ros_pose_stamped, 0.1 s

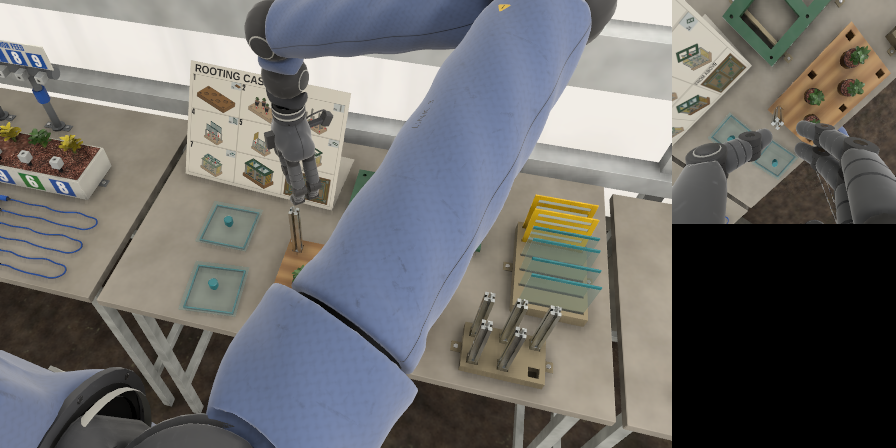R 731 -52 270, -3 -2 -100, -74 -67 3, 30, tips 0 -27 177, 15 25 178, -15 25 178. Base. Camera 31 -343 1111, 59 17 -79, 27 -96 -1
pose: {position: {x: 0.7306, y: -0.0525, z: 0.2700}, orientation: {x: 0.913, y: -0.407, z: -0.009, w: 0.013}}
gripper: {position: 0.0295}
thumb: {thumb_x: 0.0000, thumb_y: -0.0268, thumb_z: 0.1767}
index: {index_x: 0.0152, index_y: 0.0249, index_z: 0.1777}
middle: {middle_x: -0.0152, middle_y: 0.0255, middle_z: 0.1778}
base: {forward: 0.0000, left: 0.0000, turn_left: 0.000}

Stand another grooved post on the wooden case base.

pose: {position: {x: 0.7156, y: -0.0953, z: 0.2957}, orientation: {x: 0.880, y: -0.474, z: -0.011, w: 0.012}}
gripper: {position: 0.0298}
thumb: {thumb_x: 0.0000, thumb_y: -0.0269, thumb_z: 0.1767}
index: {index_x: 0.0152, index_y: 0.0250, index_z: 0.1776}
middle: {middle_x: -0.0152, middle_y: 0.0254, middle_z: 0.1779}
base: {forward: 0.0000, left: 0.0001, turn_left: 0.000}
